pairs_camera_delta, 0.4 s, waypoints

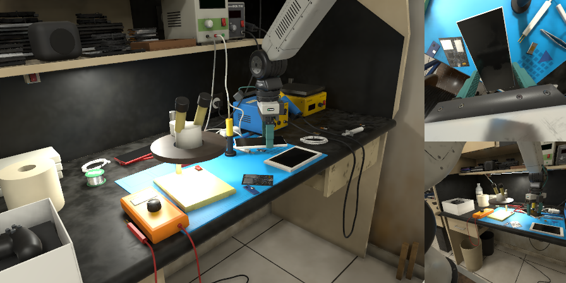R 167 -7 947, 6 93 35, 2 -35 94, 72. Camera 420, -5 -93 -35

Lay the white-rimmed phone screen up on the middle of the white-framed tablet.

position x=+70 y=+4 z=+30 rotation rx=-1.5 ry=-24.3 rz=-9.2 grip=-12
